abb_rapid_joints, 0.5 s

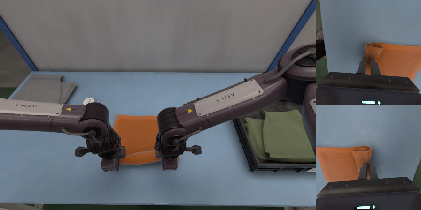R joints 97 14 -121 114 -61 -17 94, 380 -34 43, 20 1 -98, -98 -5 -20, 8. L joints 93 43 -118 123 -66 -19 80, 369 158 44, 11 1 -99, 99 5 11, 13. Torso joints 758. Base. Head 0 49. Camera 134 1 646, 66 0 -75, 0 -100 0
T_ROB_R: MoveAbsJ [97.1,14.5,-120.9,114.5,-61.0,-16.8,93.7], vmax, fine, tool0;
T_ROB_R: g_MoveTo 7.7;
T_ROB_L: MoveAbsJ [92.7,43.1,-117.7,123.0,-65.8,-18.6,79.9], vmax, fine, tool0;
T_ROB_L: g_MoveTo 13.5;
Set_torso [757.8];
Set_base [0.0,0.0,0.0];
Set_head [0.0,48.8];

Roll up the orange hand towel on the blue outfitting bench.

T_ROB_R: MoveAbsJ [97.2,16.1,-118.2,112.3,-62.8,-5.8,90.5], vmax, fine, tool0;
T_ROB_R: g_MoveTo 7.2;
T_ROB_L: MoveAbsJ [93.4,43.4,-115.9,122.0,-68.2,-10.5,79.0], vmax, fine, tool0;
T_ROB_L: g_MoveTo 11.7;
Set_base [0.1,0.1,0.0];
